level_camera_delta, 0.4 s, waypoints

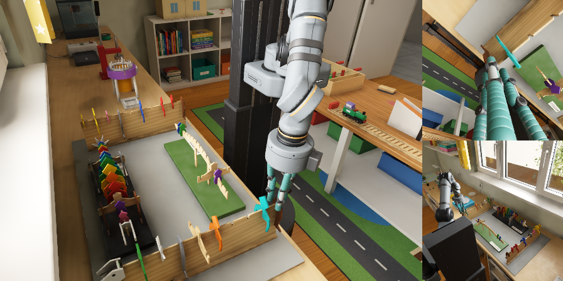R 172 548 535, -2 100 4, -90 0 -44, 24. Base. Camera 710, 0 56 83, 100 0 0

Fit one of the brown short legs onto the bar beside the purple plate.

R500500500500500500476
